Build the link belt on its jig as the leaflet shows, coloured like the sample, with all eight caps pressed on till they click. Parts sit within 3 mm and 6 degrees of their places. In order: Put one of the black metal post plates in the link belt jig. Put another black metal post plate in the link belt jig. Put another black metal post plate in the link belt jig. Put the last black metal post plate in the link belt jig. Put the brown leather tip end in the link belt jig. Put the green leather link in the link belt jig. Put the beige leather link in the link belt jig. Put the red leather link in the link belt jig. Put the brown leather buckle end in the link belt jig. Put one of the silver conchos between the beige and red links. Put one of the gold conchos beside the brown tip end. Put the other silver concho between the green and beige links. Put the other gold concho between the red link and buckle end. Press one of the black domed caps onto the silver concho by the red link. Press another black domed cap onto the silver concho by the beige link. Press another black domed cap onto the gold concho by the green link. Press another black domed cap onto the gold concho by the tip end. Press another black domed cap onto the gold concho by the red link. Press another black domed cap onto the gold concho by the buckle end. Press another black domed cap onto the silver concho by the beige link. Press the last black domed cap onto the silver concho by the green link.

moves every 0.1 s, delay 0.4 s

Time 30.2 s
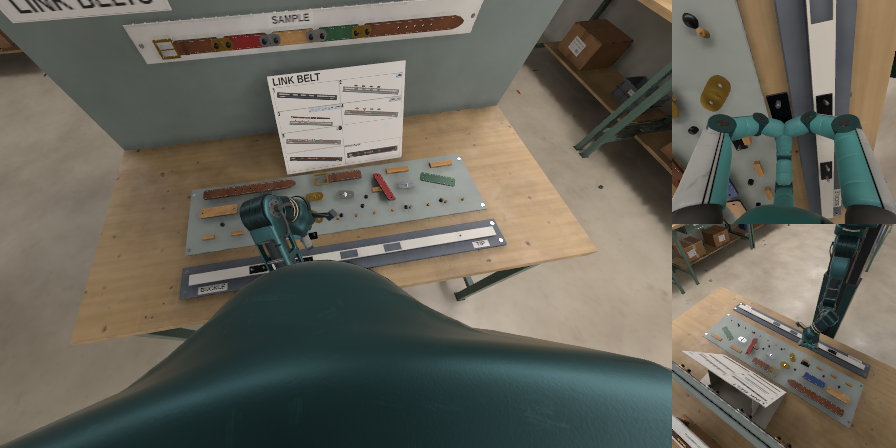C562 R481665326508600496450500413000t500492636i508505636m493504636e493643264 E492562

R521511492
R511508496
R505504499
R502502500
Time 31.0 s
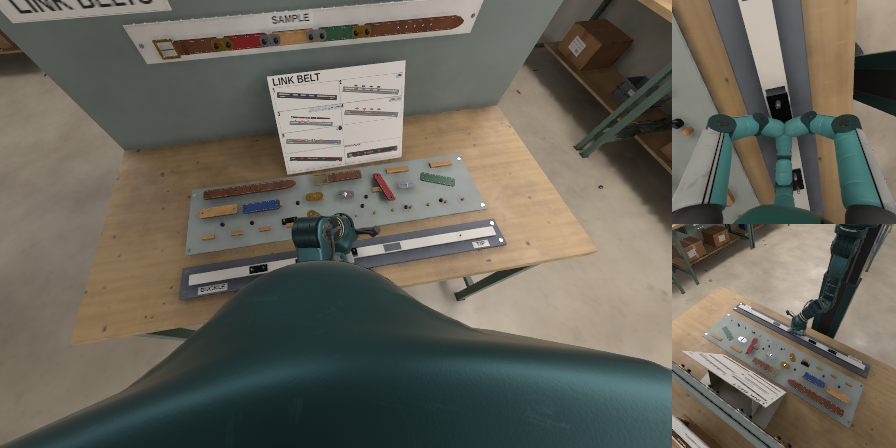C562 R507669317513599493449500414000t500492636i508505636m493504636e501645249 E492562

hold
R501503500500500501500
R503506500499500502500
R503507500
R501505500
R498503501
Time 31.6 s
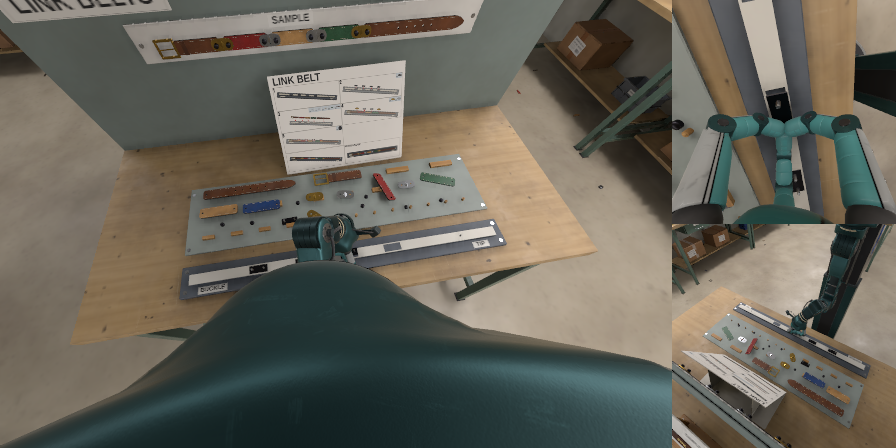C562 R507670317513599493449501414000t500492636i508505636m493504636e501645249 E492562

R497501502
R497500502501500502500
R498501501503500504500
R499501500506501507500
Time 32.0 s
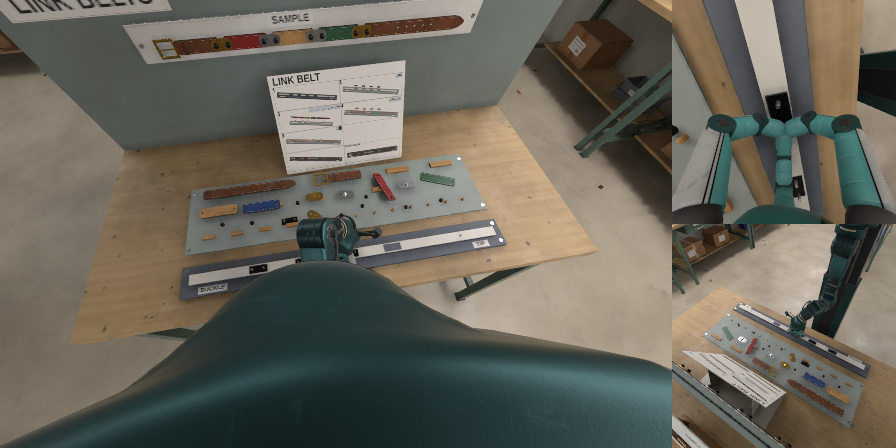C562 R508672317512599492449499414000t500492636i508505636m493504636e501645248 E492562

R500502500507501508500
R500502499505501507500i490493492m508496494
R501501499503500505500
hold
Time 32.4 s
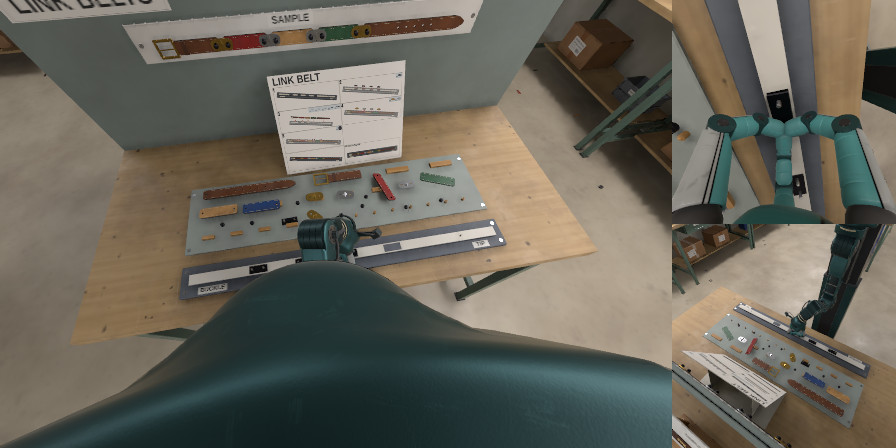C562 R507673317508600494449499414000t500492636i508505636m494504636e501645248 E492562

R500501500
hold
Ri491493492
R500501500500500501500t500505497i493495494m506497495
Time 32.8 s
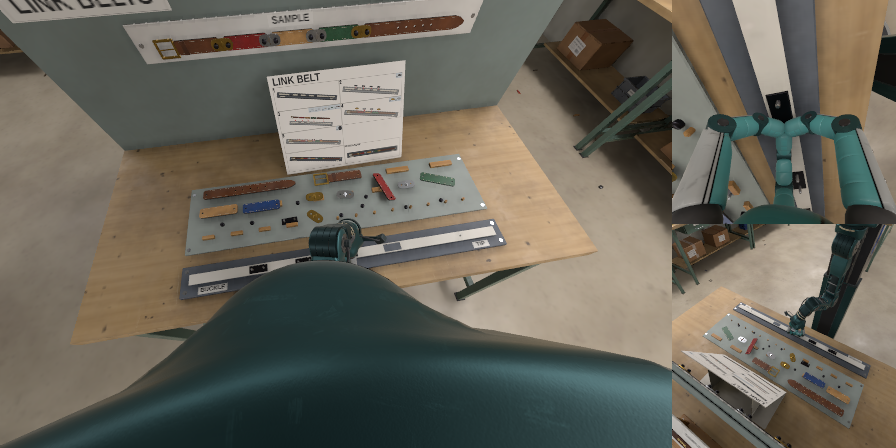C562 R507673317499600501449500414000t500492636i508505636m493504636e501645243 E492562

R500501500500500503500t500502499i497498498m502499498
R499501500500500506500t500499500i501500500m499500500
R499500500t500498500
Rt500498500i502501500m498501500
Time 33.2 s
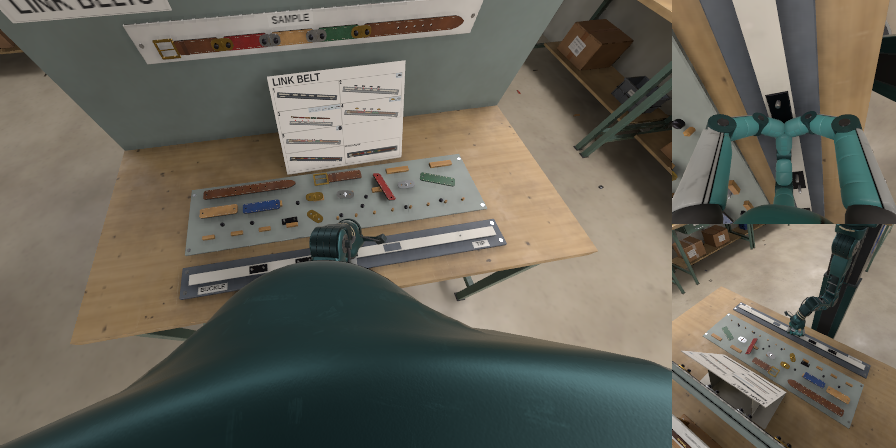C562 R507673318499600501449500414000t500492636i508505636m493504635e501645243 E492562

R499497500t500498500i502501500m498501500
R499493500t500496500i504502500m496502500
R500490500
R499489501i502501500m497502500
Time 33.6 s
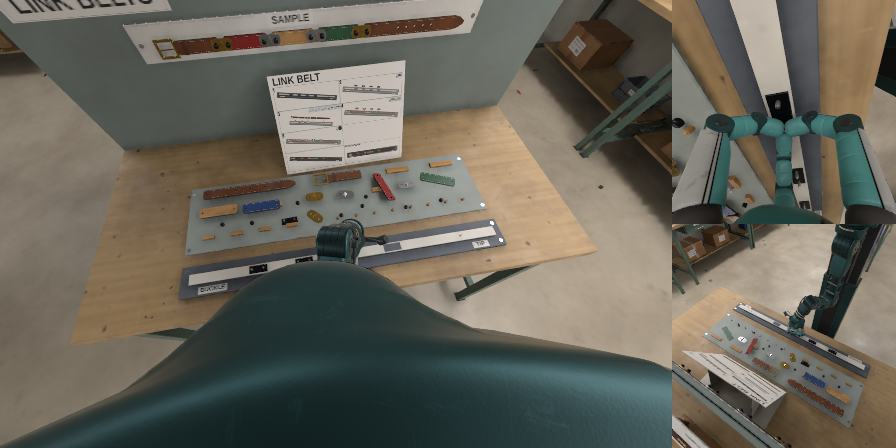C562 R507673317493600501449497414003t500490636i509505636m492504636e501645243 E492562

R493487505500497500500t500499500
R485486510501494499500
R474491517501489499500m499500501
R465496523500486499500i500500501
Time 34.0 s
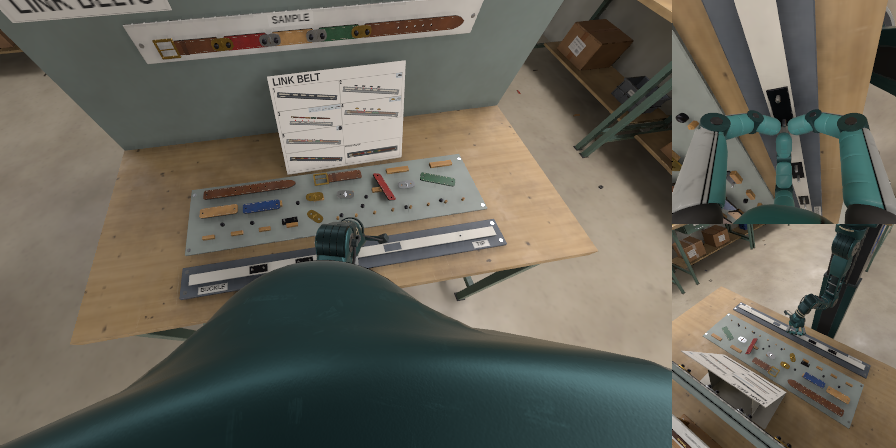C562 R507670317493600501449497414011t500486636i513507636m489506636e501645244 E492562

R459500526500483498500
R457500527500482498500
R457500528501482498500
R457500528501482498500
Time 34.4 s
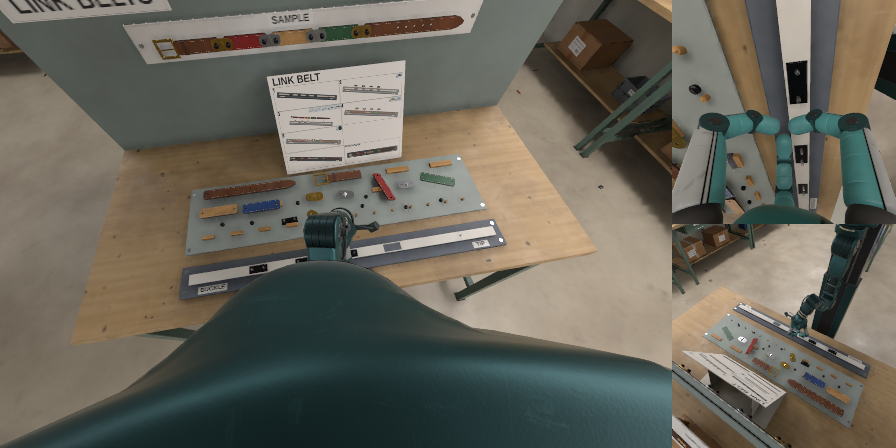C562 R499666322494600501459499409012t500486636i513507636m487507636e501645250 E492562

R456500528501482498500
R457501527500482499500
R464505523500484500500
R472510518500488500500
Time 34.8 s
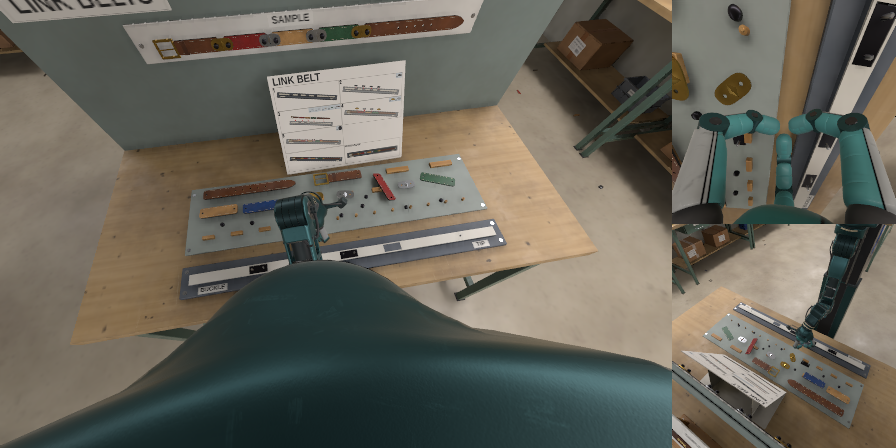C562 R481666333498600500483500402013t500486636i513507637m487507637e497644261 E492562

R482510512501492500500
R490507506
R496503503501498501500
R499502501
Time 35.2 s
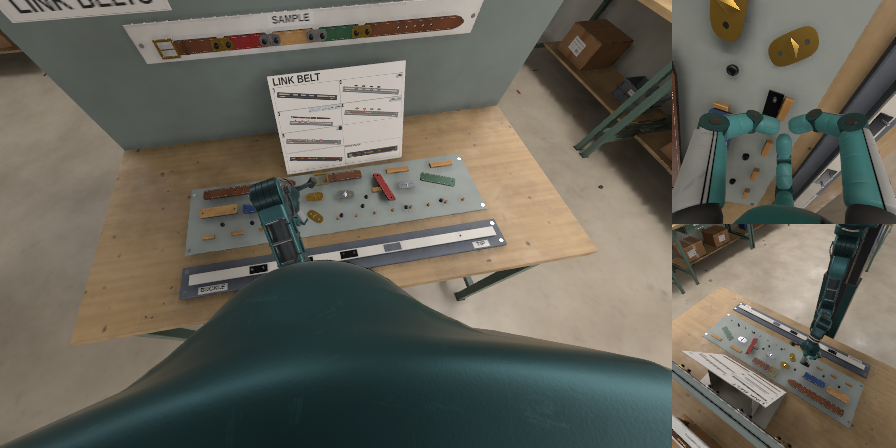C562 R465667343500600500507500400013t500486636i513507637m487507637e491641272 E492562

hold
hold
hold
R500504500500501500500
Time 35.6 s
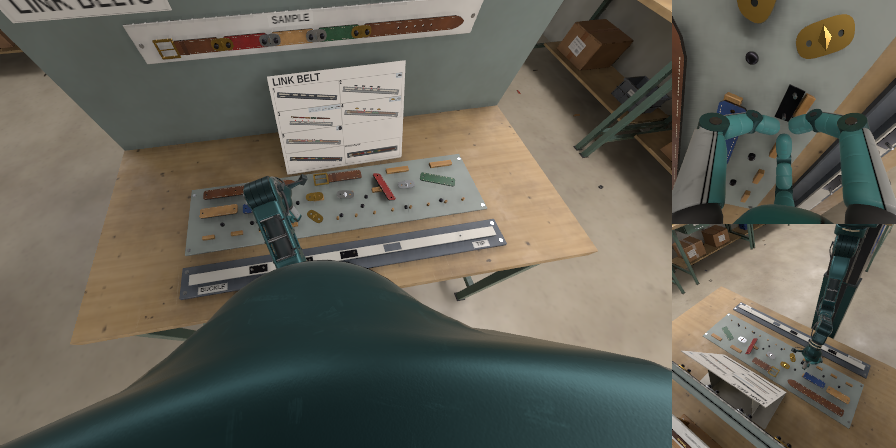C562 R461670346500600500513500401013t500486636i513507637m487507637e489640274 E492562

R500509499
R500512499
R500512499
R500510500
R501506500
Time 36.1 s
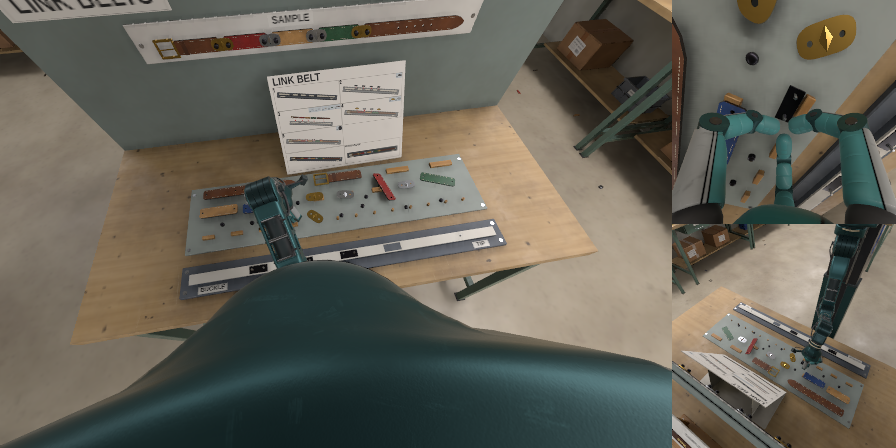C562 R461671346500600500512500401013t500486636i513507637m487507637e489640274 E492562

R501503500
R500503500
hold
Rt500505500i497498501m504497500
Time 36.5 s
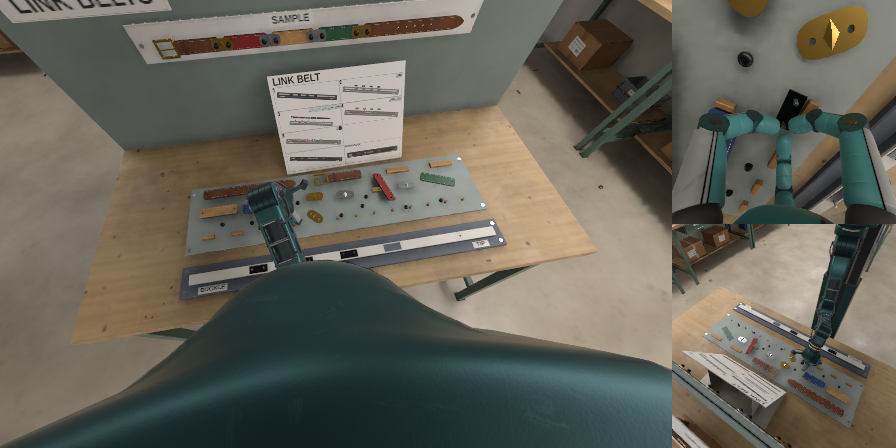C562 R461675346500600500512500401012t500486636i513507636m487507637e490641272 E492562

hold
Rm505497500
Rt500504500i497498501m505497499
Rt500504501m505497500
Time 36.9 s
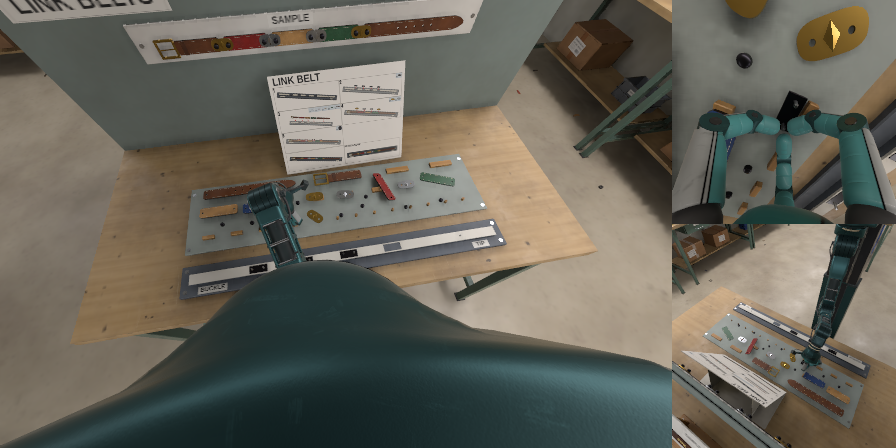C562 R461676346500600501512501401012t500486636i512507635m487507637e490641272 E492562

Rt500499501i497498502m501500500
Rt500501499i499499499m503499498
Rt500503497i497498497m505497495
hold
hold
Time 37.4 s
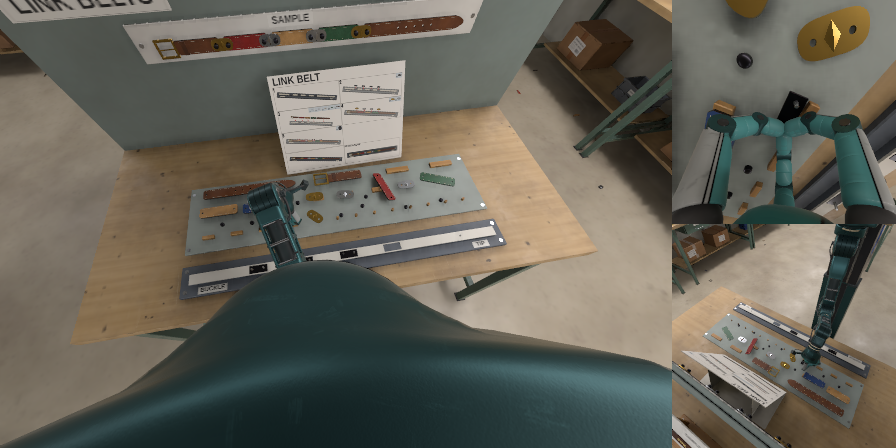C562 R461676346500600501512501401000t500492637i508505636m493504638e490641272 E492562

Rm504497497
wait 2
R500498500
R500494500
R500490500
R501487500500501500500t500504498i496498497m505497496
R505482501500505500500t500504497m506496495
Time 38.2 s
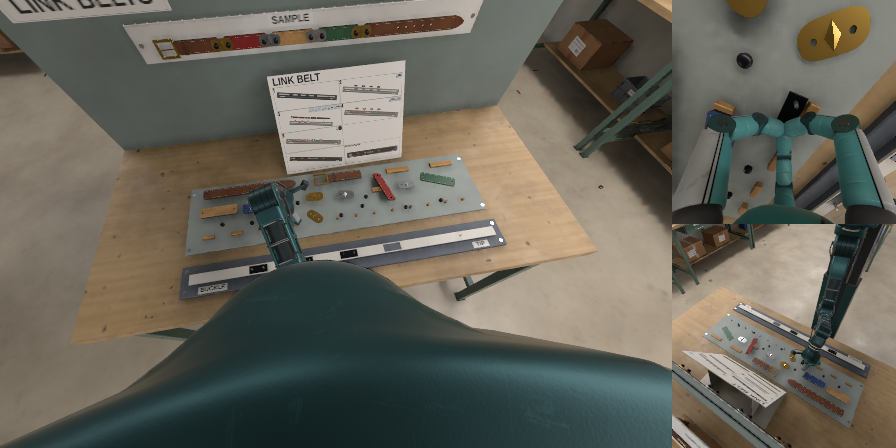C562 R461676346500600501512501401000t500492636i508504635m493504636e490641272 E492562

R510478505500511500500t500505497i495497496m507496495
R520480513502521501500i494496495m508496494
R529486522504530502500t500506496
R535491532507536503500i493496495m509495493
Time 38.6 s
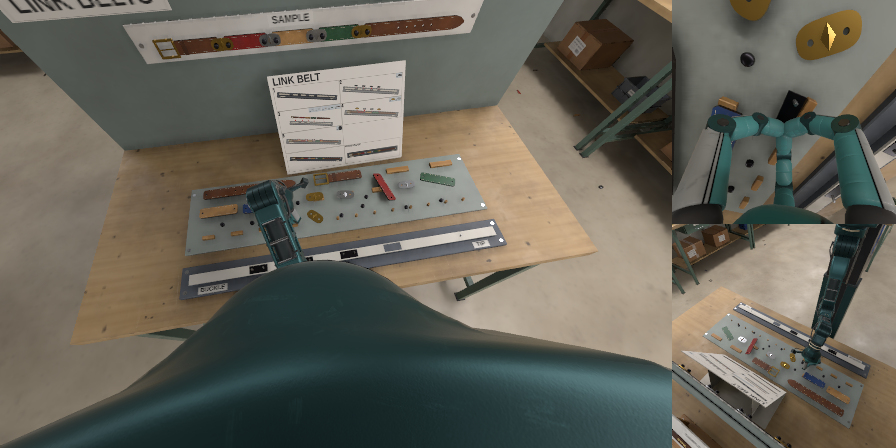C562 R461672346500600500511500401000t500492636i507504635m493504637e489640273 E492562

R536493539509538504500t500507495i492495494m510494492
R537493542511538505500
R537494543511536505500t500508494i491495493m511494491
R538495542511535505500
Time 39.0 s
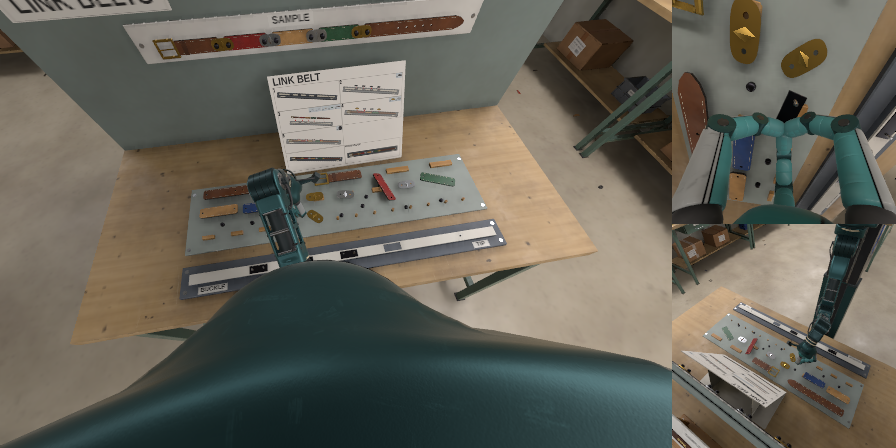C562 R469665351499600503484503401000t500492636i507504635m493504637e489639278 E492562

R539496542512534505500
R541497539512534506500
R543498536511534507500
R547499531510535508500
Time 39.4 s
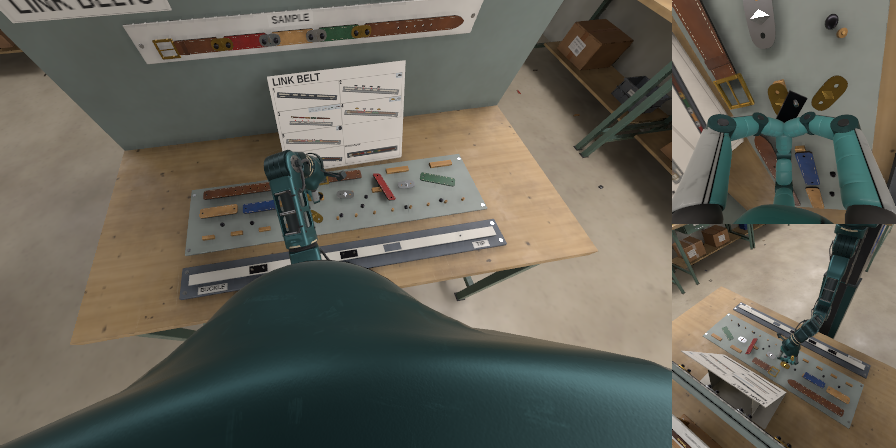C562 R484662368497598518436512424000t500492636i507504635m493504637e490635286 E492562

R550499527510537509500
R552499520509538510500
R553499513508540511500
R552499505506540512500
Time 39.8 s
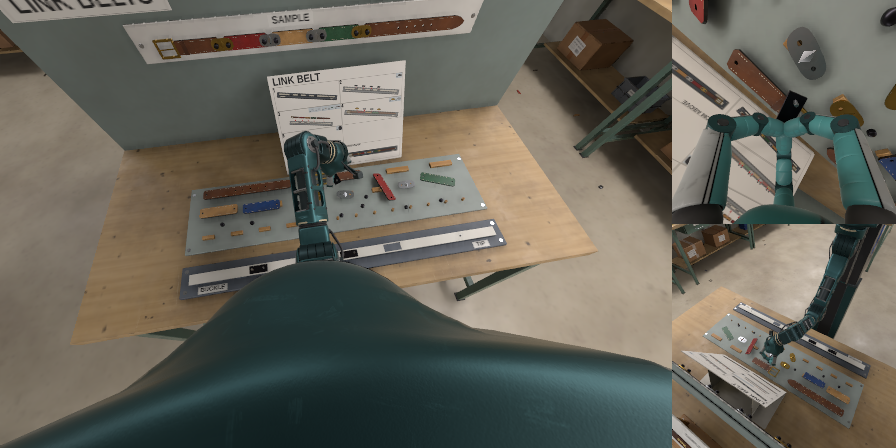C562 R500661385500594534407513466000t500492636i507504635m493504637e493629297 E492562

R551499498505541513500
R548499492505541513500
R545499489505541513500
R541500487505540514500
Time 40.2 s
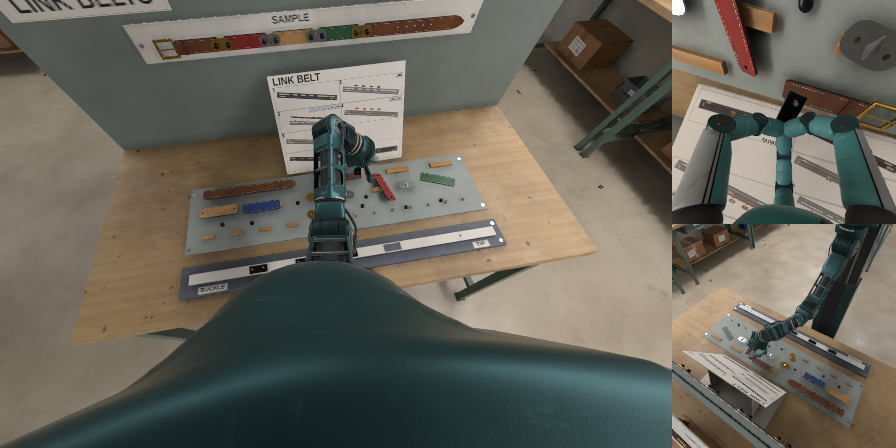C562 R522660394508590543402500520000t500492636i507504635m493504637e500620308 E492562

R539500487506540514500
R536501487506541513500
R533501487507541513500
R530501487508540513500
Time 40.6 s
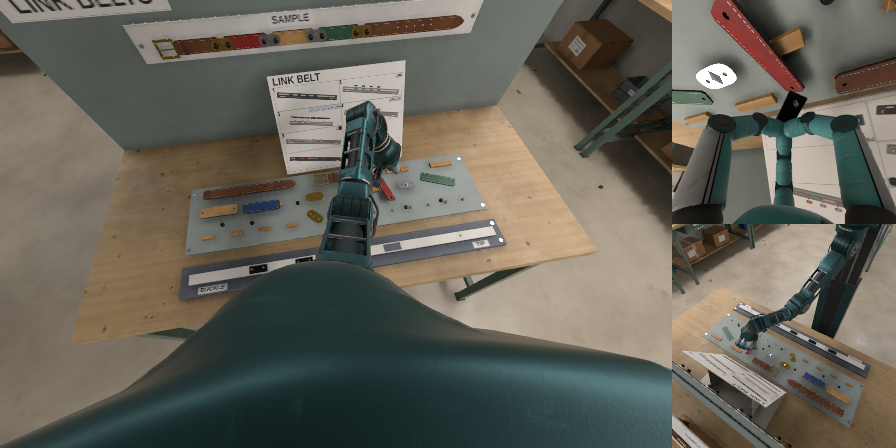C562 R542660392517589542431480569000t500492636i507504635m493504637e511612315 E492562

R528502487509540513500
R525503488509540513500
R522504490510540513500
R518504491510540513500
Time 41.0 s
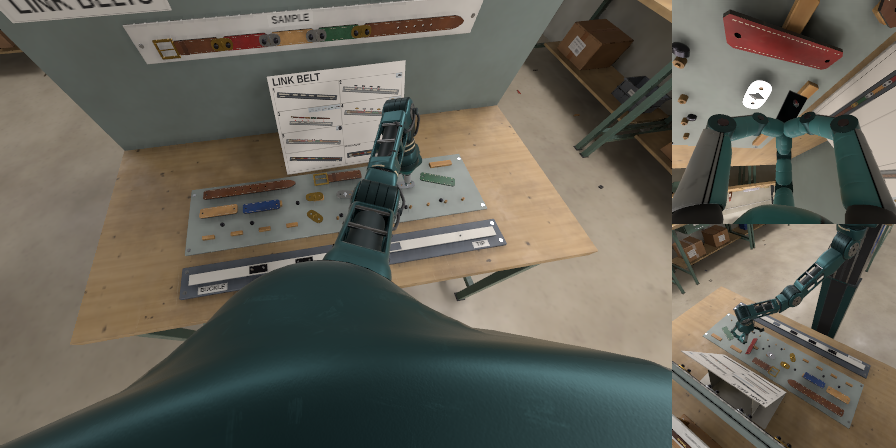C562 R557661387523589539485464592000t500492636i507504635m493504637e522605317 E492562

R515504492511539513500
R512503493512539513500
R508503492512540514500
R502503488510540514500
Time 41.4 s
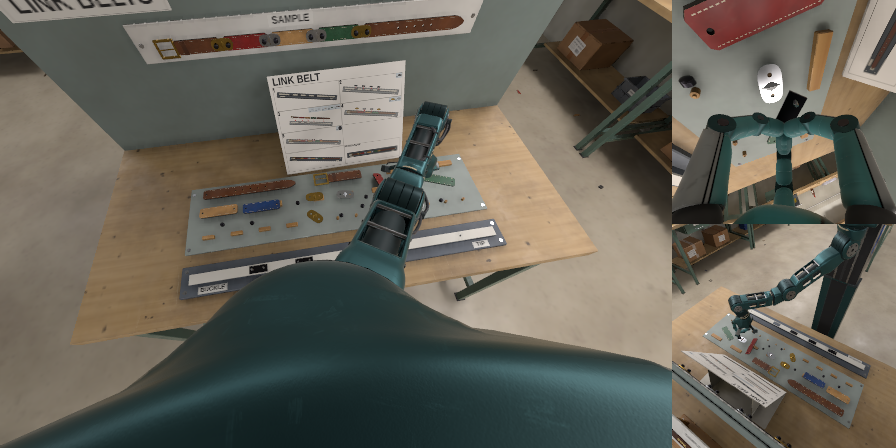C562 R568662382528589536543455578000t500492636i507504635m493504637e532602315 E492562

R497502482509539514500
R489502474507539514500
R481501466505540515500
R474501459502539515500
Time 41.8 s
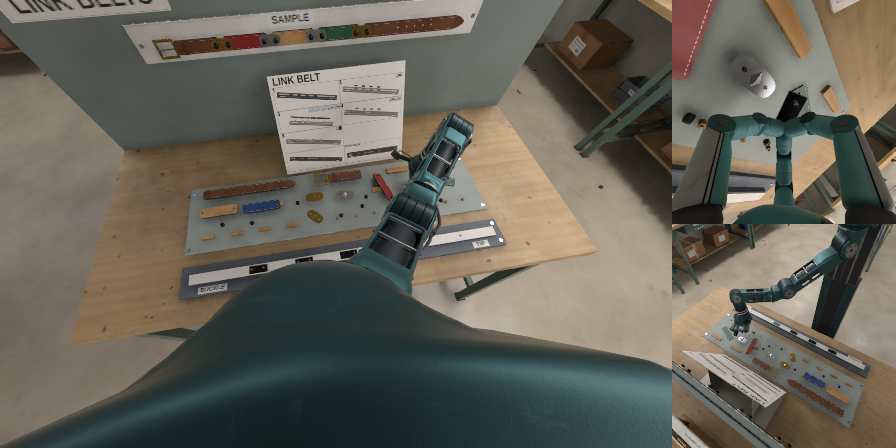C562 R573663379531589533584459534000t500492636i507504635m493504637e537607309 E492562

R471501454499537514500
R469501452497534512500
R469501452495532510500
R469501452494531509500
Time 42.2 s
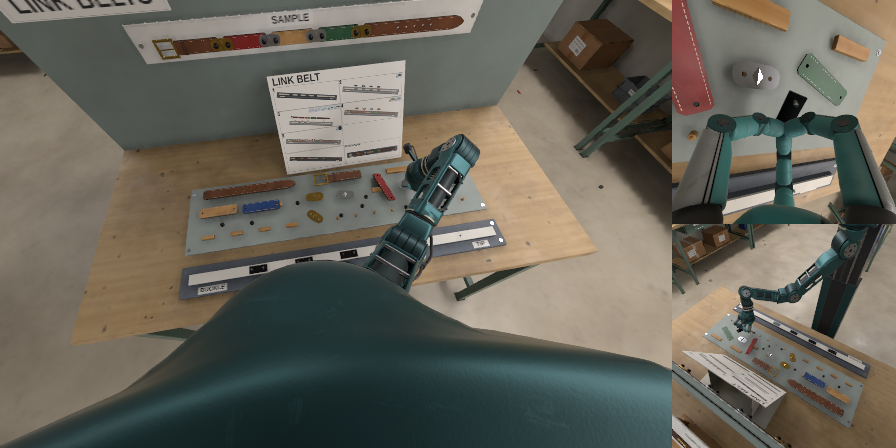C562 R569664369528593525595477478000t500492636i507504635m493504637e534621297 E492562

R469501453494531507500
R468502453494533506500
R469503455495535504500
R475507465496533503500
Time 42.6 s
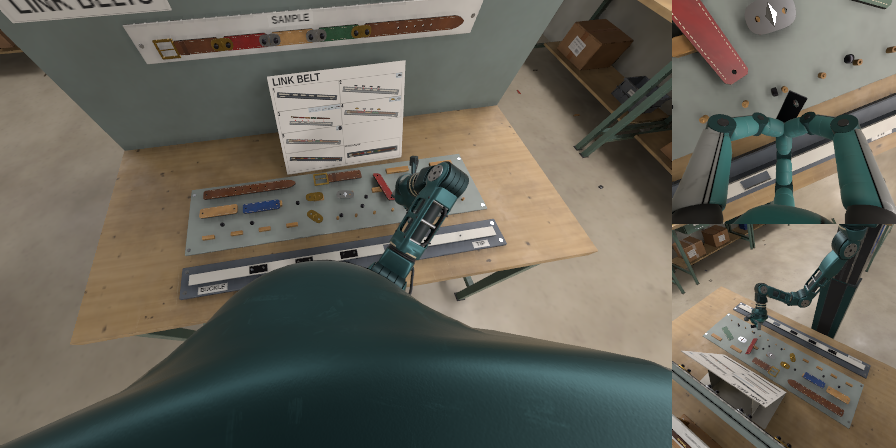C562 R557664349521597510576491435000t500492636i507504635m493504637e524634282 E492562

R483510477498529501500
R491509488499520500500
R496505495499512499500
R499502499
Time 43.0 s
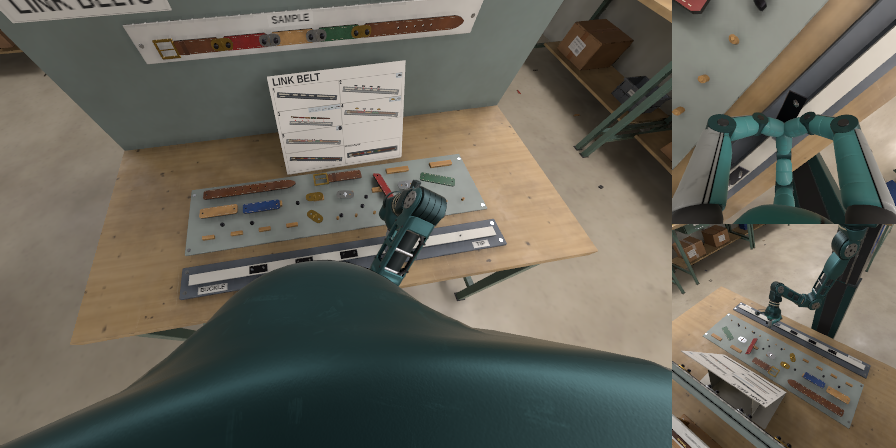C562 R544665329513599495539490409000t500492636i507504635m493504637e514641269 E492562

R500501500500502500500
R500501500500501500500
hold
hold
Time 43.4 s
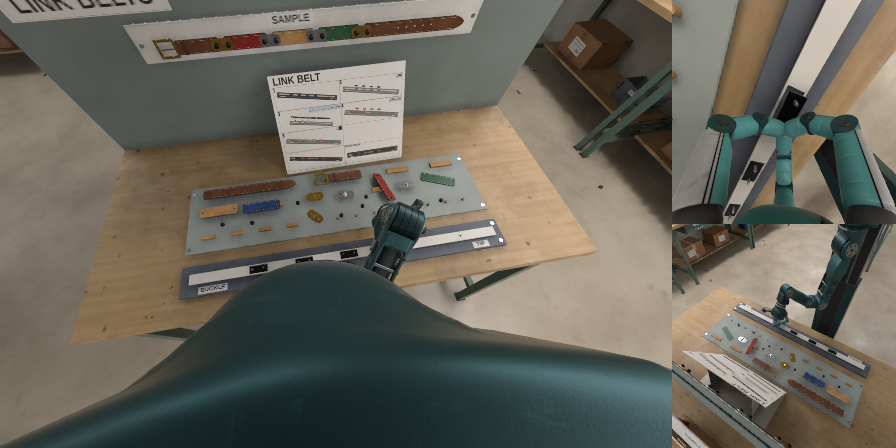C562 R539668323510599490510489401000t500492636i507504635m493504637e508644261 E492562

hold
hold
R501501500499499497500
R501502500497498494500
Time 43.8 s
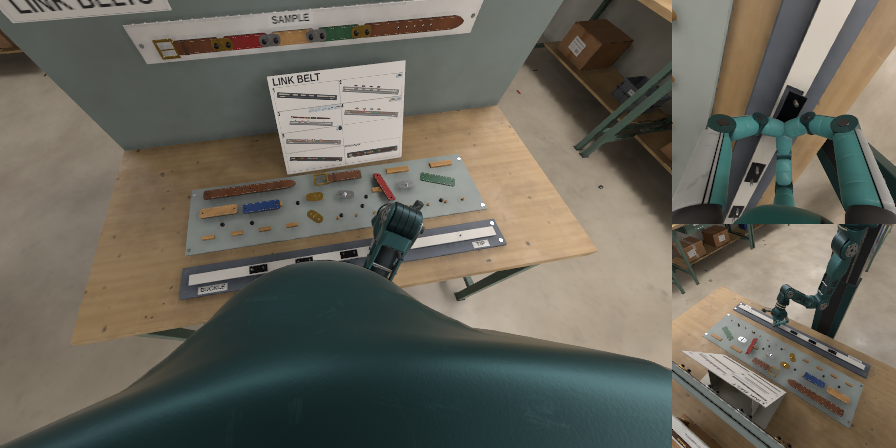C562 R539669323510599489508489401000t500492636i507504635m493504637e508644261 E492562

R501504500497499494500
R501504500498499496500
R500504499
R499504500
R498503501
R498501502
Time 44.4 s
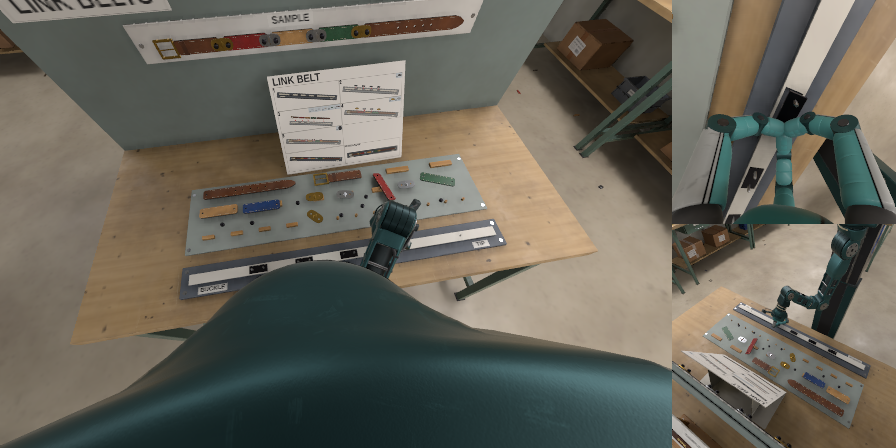C562 R540670323516598487508486401000t500492636i507504635m493504637e507644261 E492562

R497501502502501502500
R497501502504501504500
R499502500505501507500
R500503499506501509500
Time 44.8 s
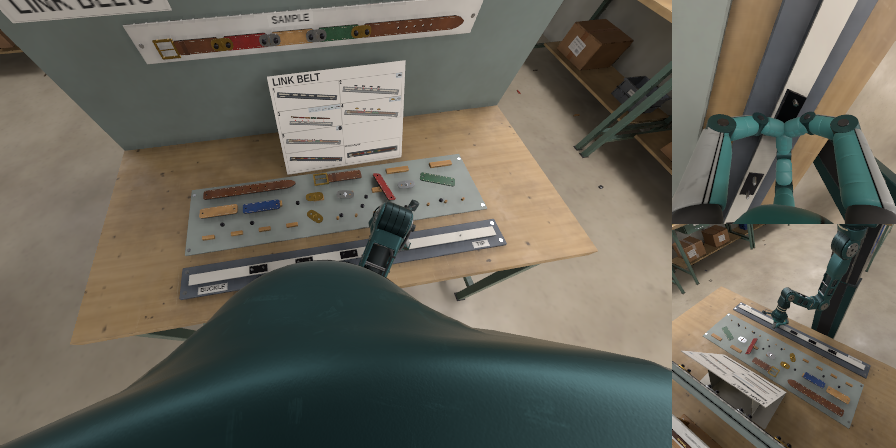C562 R539671323518597486509485402000t500492636i507504636m493504637e507644261 E492562

R501503499505501507500
R500502499503500505500
hold
hold
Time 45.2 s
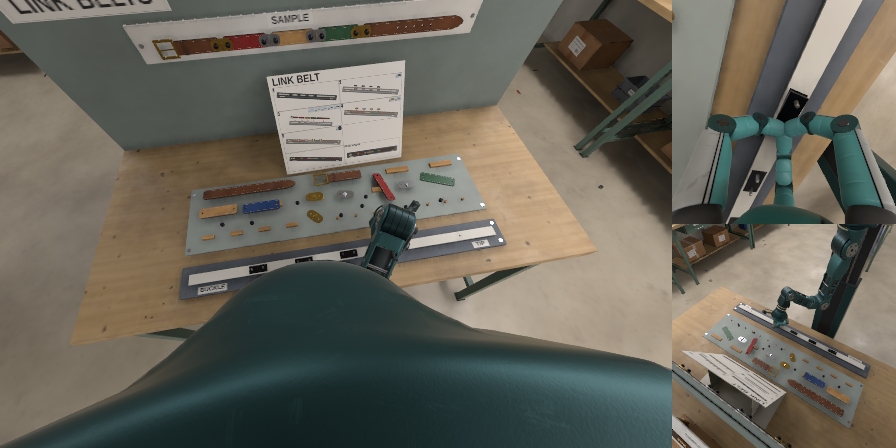C562 R539671323512599491508489401000t500492636i507504636m493504637e507644260 E492562

hold
R499502500499500499500t500504498i495497497m506497496
R499501500499500498500t500500501i499500500m501500500
Rt500499500i501500500m499500500
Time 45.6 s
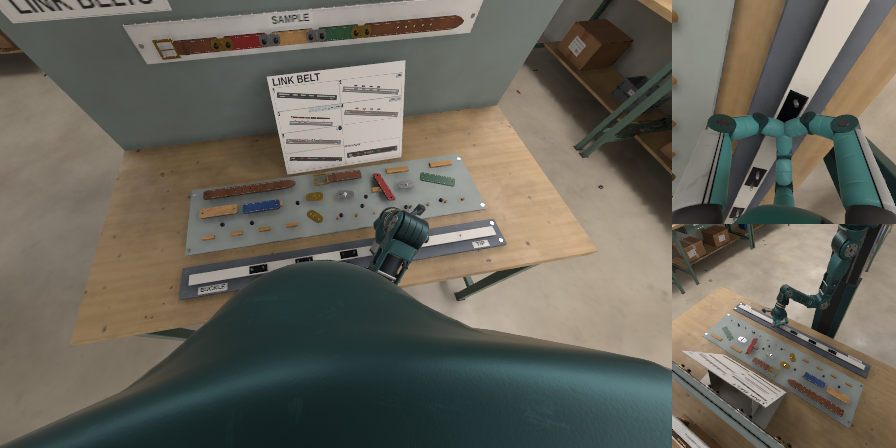C562 R539672323505600496508495400000t500492636i507504636m493504637e507644258 E492562

R499500500500500498500t500498500i502501500m498501500
R499498500t500497500i502501500m497502500
R500494500t500496500i503502500m496502500
R500490499t500495500i504502500m495503500
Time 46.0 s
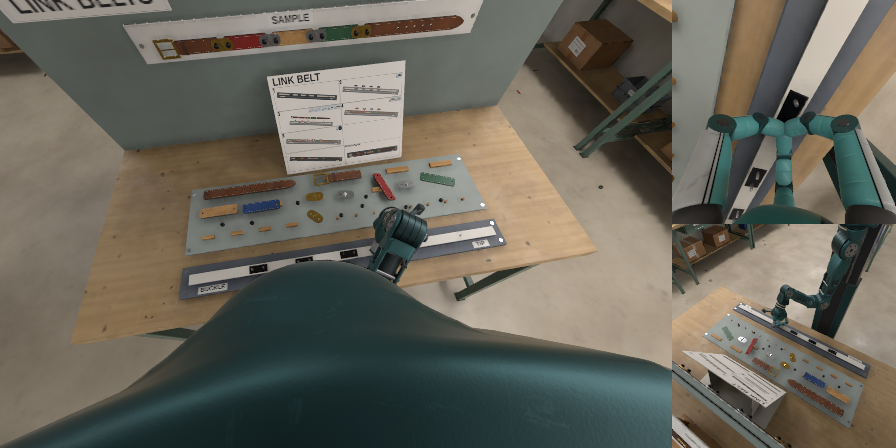C562 R539671323506600495508494400000t500492636i507504636m493504637e507644259 E492562

R499488500500499500500t500498500i502501500m498501500
R491489505500497500500t500494500i506503501m494503500
R482491510499494501500t500489501i510506501m490505500
R470495515499491501500t500484502i514508501m486508500
